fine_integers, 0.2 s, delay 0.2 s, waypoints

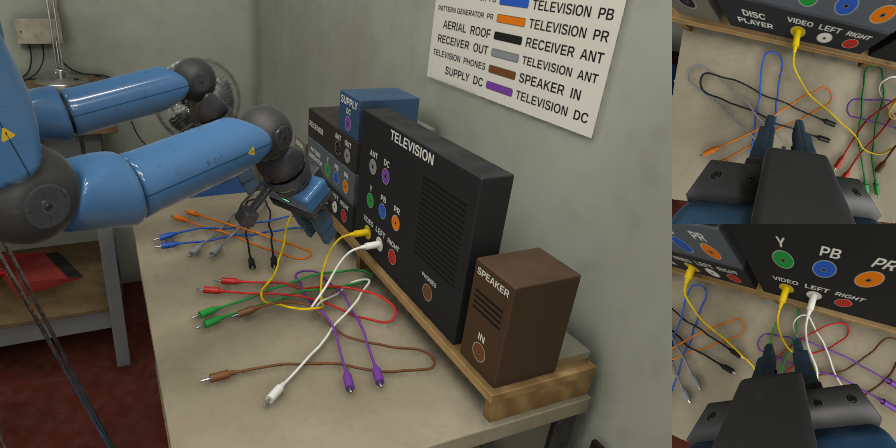R 546 38 904, 48 24 -84, 45 -89 1, 27. L 488 276 904, 42 0 -91, -1 -100 0, 27. Base. Camera 236 -730 1308, 36 83 -43, 92 -38 5
54562,3818,90383,-28224,-6721,-8287,2657,48841,27647,90409,30652,-91,6818,2730,0,0,0

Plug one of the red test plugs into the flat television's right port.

50166,5673,88922,-24617,-14126,-6169,2657,48910,27663,90358,30656,-89,6804,2730,48,6,-1
